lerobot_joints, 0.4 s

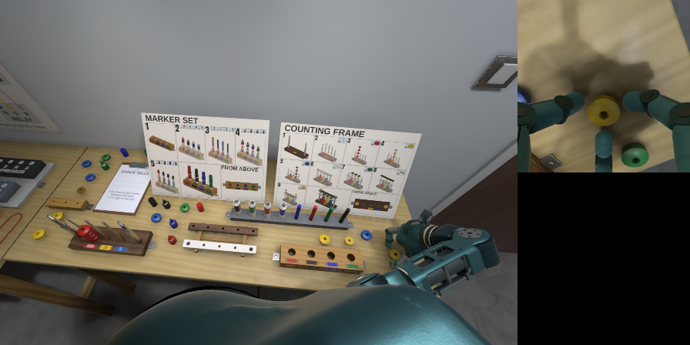R joints 102 43 56 40 -97 95, 38 -525 802, 0 0 -100, -98 20 0, 45, tips 0 -31 152, 27 15 152, -26 15 153. Torso joints 618. Base. Head -35 52. Camera 91 -44 1506, 51 -35 -79, -57 -82 0
{"j1.pos": 102.2, "j2.pos": 43.3, "j3.pos": 55.6, "j4.pos": 40.3, "j5.pos": -97.3, "j6.pos": 95.4, "grip.pos": 30, "thumb_x.pos": 0.0, "thumb_y.pos": -30.6, "thumb_z.pos": 152.5, "index_x.pos": 26.7, "index_y.pos": 15.4, "index_z.pos": 152.3, "middle_x.pos": -26.4, "middle_y.pos": 15.2, "middle_z.pos": 152.7, "t1.pos": 617.8, "forward.pos": 0.0, "left.pos": 0.0, "turn_left.pos": 0.0, "pan.pos": -34.9, "tilt.pos": 52.0}

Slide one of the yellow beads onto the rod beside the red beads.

{"j1.pos": 102.2, "j2.pos": 43.2, "j3.pos": 54.1, "j4.pos": 40.2, "j5.pos": -96.0, "j6.pos": 94.3, "grip.pos": 20, "thumb_x.pos": 0.0, "thumb_y.pos": -25.3, "thumb_z.pos": 151.5, "index_x.pos": 22.7, "index_y.pos": 13.2, "index_z.pos": 151.4, "middle_x.pos": -20.7, "middle_y.pos": 11.7, "middle_z.pos": 151.8, "t1.pos": 617.8, "forward.pos": 0.0, "left.pos": 0.0, "turn_left.pos": 0.0, "pan.pos": -34.8, "tilt.pos": 52.0}
